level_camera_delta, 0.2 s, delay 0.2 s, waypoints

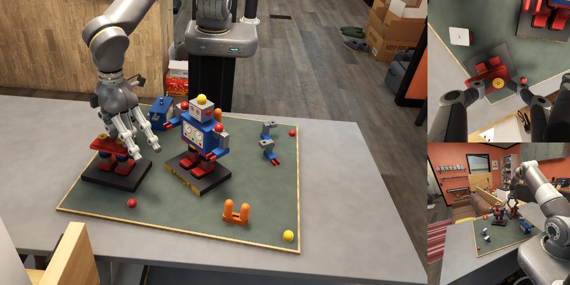R -232 587 784, 0 100 0, 74 0 -68, 33, tips 0 -29 176, 30 125 157, 0 27 178, -30 125 157. Base. Camera 752, 3 60 80, 100 -5 0

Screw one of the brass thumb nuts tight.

R500504500500411500499t500501500i500501499m500500500r500500501 B500500500
